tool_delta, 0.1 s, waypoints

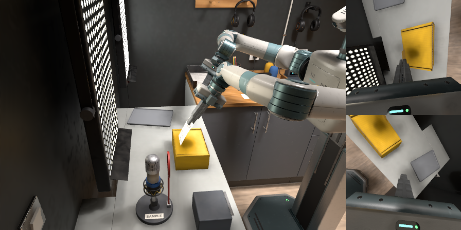R 150 543 1146, -42 91 -4, -69 -29 66, 0. L 82 557 888, -52 85 -5, 85 52 8, 0. Base. Camera 754, 0 51 86, 100 -1 0

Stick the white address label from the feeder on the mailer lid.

R500500500501500500501 L521492505501501500499 B500501500
